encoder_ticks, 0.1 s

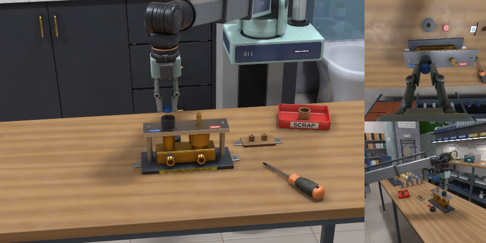R joints 28 102 220 220 0 -102 -28, 829 -407 172, 0 0 -100, 0 100 0, 23. Torso joints 503. Base. Camera 2130 -461 798, -89 6 -46, 8 100 -2
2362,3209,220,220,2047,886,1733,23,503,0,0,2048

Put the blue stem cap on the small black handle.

2361,3206,219,219,2048,890,1734,13,503,0,0,2048
